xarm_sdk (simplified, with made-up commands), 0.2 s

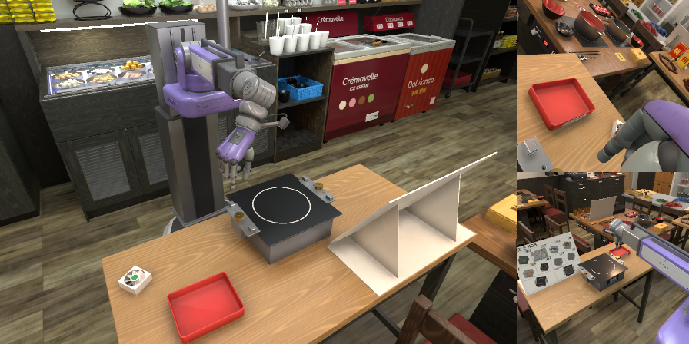R 681 -200 210, 0 0 -100, 33 -94 0, 17, tips 15 22 122, 15 73 123, 6 37 87, -9 32 78, -19 32 71. Base. Camera 1265 -534 668, -70 47 -54, 56 83 0
arm.set_servo_cartesian([680.9, -200.0, 209.6, -180.0, -0.1, 19.2])
arm.set_gripper_position(159)
arm.move_thumb(14.7, 22.3, 121.7)
arm.move_index(14.9, 72.8, 123.2)
arm.move_middle(6.1, 36.7, 87.0)
arm.move_ring(-8.8, 31.8, 78.2)
arm.move_little(-18.6, 32.2, 70.8)
base.move(0.0, 0.0, 0.0)

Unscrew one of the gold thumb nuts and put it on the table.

arm.set_servo_cartesian([685.7, -202.2, 197.9, -180.2, 0.0, -1.3])
arm.set_gripper_position(161)
arm.move_thumb(14.6, 22.5, 121.7)
arm.move_index(15.6, 72.6, 123.4)
arm.move_middle(6.1, 36.9, 86.8)
arm.move_ring(-8.9, 31.5, 77.6)
arm.move_little(-17.8, 32.4, 71.1)
